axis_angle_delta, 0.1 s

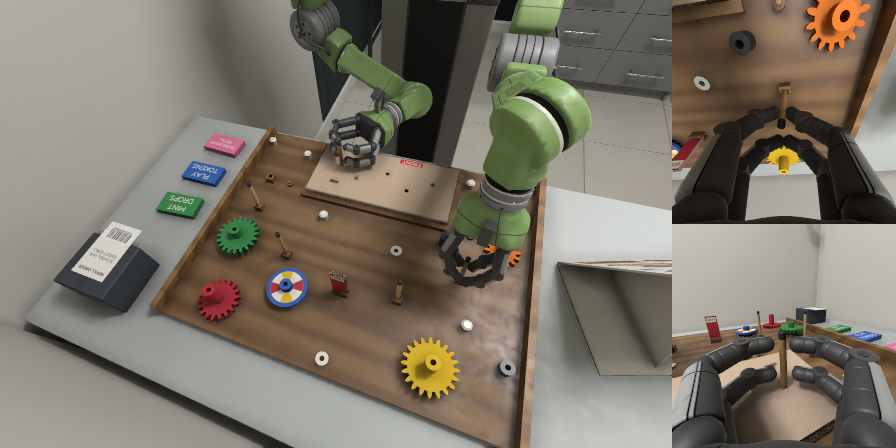R 365 -103 76, 90 -42 6, -42 -91 -1, 14, tips 18 -17 131, 18 13 129, -18 16 130, -18 -16 130. L 566 192 88, 26 -3 -97, 13 99 0, 4, tips 18 8 147, 18 -12 147, -18 -7 146, -18 7 146. Base. Camera 838 122 596, -48 -26 -84, -35 93 -9

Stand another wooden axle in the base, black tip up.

right position: 0.0 0.0 1.3; gripper: 2.9; thumb: 0.0 -0.6 0.1; index: 0.0 0.9 0.1; middle: 0.0 0.6 0.0; ring: 0.0 -0.7 0.0
left position: 0.0 0.0 0.0; gripper: 0.0; thumb: 0.0 -0.5 -0.2; index: 0.0 0.7 -0.2; middle: 0.0 0.2 -0.1; ring: 0.0 -0.2 -0.1
base: 0.0 0.0 0.0
